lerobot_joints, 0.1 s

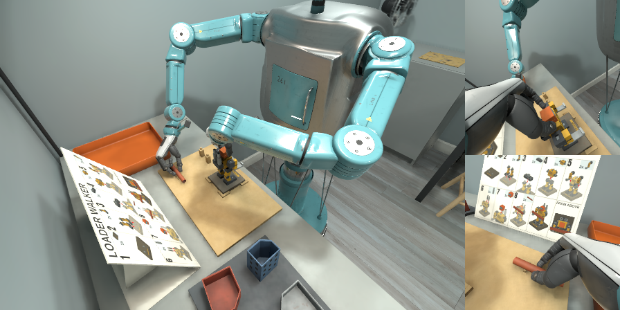R joints 97 32 -141 84 151 8 3, 561 -152 830, -7 53 -85, 100 3 -6, 4, tips 16 32 125, 16 59 126, 6 43 74. L joints 76 24 -74 89 100 -68 -28, 430 -1 968, -23 -3 -97, -1 100 -3, 21, tips 16 -22 124, 15 -71 125, 7 -45 65. Torso joints 324. Base. Camera 736 489 1465, -42 -61 -67, -80 60 -4
{"right_j1.pos": 97.4, "right_j2.pos": 31.9, "right_j3.pos": -141.5, "right_j4.pos": 83.8, "right_j5.pos": 151.0, "right_j6.pos": 7.7, "right_j7.pos": 3.1, "right_grip.pos": 4, "right_thumb_x.pos": 16.1, "right_thumb_y.pos": 32.1, "right_thumb_z.pos": 124.5, "right_index_x.pos": 15.8, "right_index_y.pos": 58.6, "right_index_z.pos": 125.7, "right_middle_x.pos": 6.1, "right_middle_y.pos": 43.4, "right_middle_z.pos": 73.9, "left_j1.pos": 75.5, "left_j2.pos": 24.4, "left_j3.pos": -73.9, "left_j4.pos": 89.3, "left_j5.pos": 100.4, "left_j6.pos": -68.0, "left_j7.pos": -28.3, "left_grip.pos": 22, "left_thumb_x.pos": 15.9, "left_thumb_y.pos": -21.5, "left_thumb_z.pos": 124.1, "left_index_x.pos": 15.1, "left_index_y.pos": -70.7, "left_index_z.pos": 125.1, "left_middle_x.pos": 6.6, "left_middle_y.pos": -44.7, "left_middle_z.pos": 64.7, "t1.pos": 324.3, "forward.pos": 0.0, "left.pos": 0.0, "turn_left.pos": 0.0}

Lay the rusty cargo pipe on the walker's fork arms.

{"right_j1.pos": 97.1, "right_j2.pos": 31.7, "right_j3.pos": -141.5, "right_j4.pos": 83.7, "right_j5.pos": 151.0, "right_j6.pos": 7.8, "right_j7.pos": 3.1, "right_grip.pos": 0, "right_thumb_x.pos": 16.0, "right_thumb_y.pos": 42.7, "right_thumb_z.pos": 121.4, "right_index_x.pos": 17.7, "right_index_y.pos": 47.9, "right_index_z.pos": 121.9, "right_middle_x.pos": 6.1, "right_middle_y.pos": 43.4, "right_middle_z.pos": 70.9, "left_j1.pos": 77.9, "left_j2.pos": 25.8, "left_j3.pos": -73.4, "left_j4.pos": 90.7, "left_j5.pos": 102.5, "left_j6.pos": -69.0, "left_j7.pos": -26.9, "left_grip.pos": 23, "left_thumb_x.pos": 14.9, "left_thumb_y.pos": -20.9, "left_thumb_z.pos": 124.1, "left_index_x.pos": 15.1, "left_index_y.pos": -72.9, "left_index_z.pos": 125.1, "left_middle_x.pos": 6.6, "left_middle_y.pos": -43.0, "left_middle_z.pos": 72.5, "t1.pos": 324.2, "forward.pos": 0.1, "left.pos": -0.1, "turn_left.pos": 0.0}
